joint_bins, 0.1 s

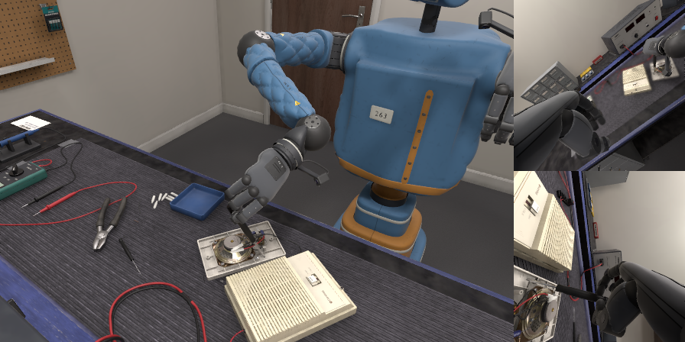R joints 109 18 -114 85 32 -75 55, 710 -160 122, 43 -62 -66, 90 34 27, 0, tips 17 38 107, 25 60 109, 6 45 63, -14 43 56. L joints 113 51 -66 125 84 -104 72, 438 201 280, 0 0 -100, -100 0 0, 22, tips 17 -27 124, 25 -66 125, 6 -66 125, -14 -67 121. Torso joints 329. Camera 1105 159 548, -69 -46 -55, -55 83 0

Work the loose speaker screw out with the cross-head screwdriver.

128 128 128 128 128 128 127 0 128 128 128 128 128 128 128 128 128 128 128 128 128 128 128 128 128 128 128 59 128 128 128 128 128 128 128 128 128 128 128 128 128
